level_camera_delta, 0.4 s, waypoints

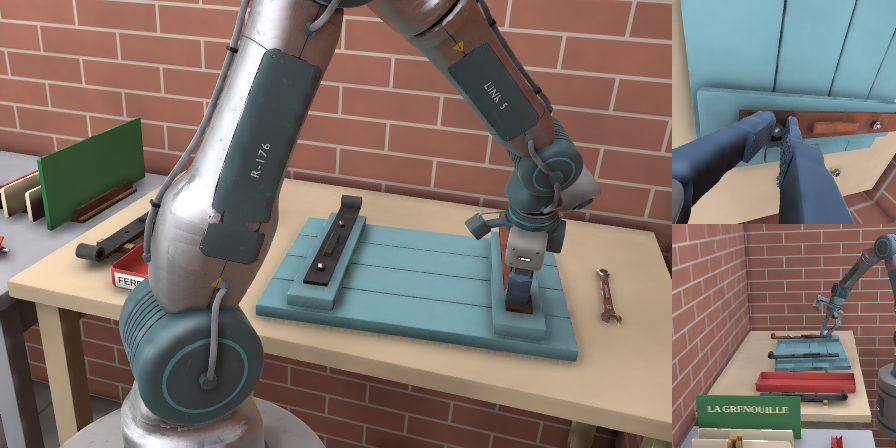R 291 461 828, 12 93 34, 31 -36 88, 12. Base. Camera 518, 2 41 91, 100 -4 0

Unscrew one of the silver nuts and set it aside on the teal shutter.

R497506501499412500499 B500500500
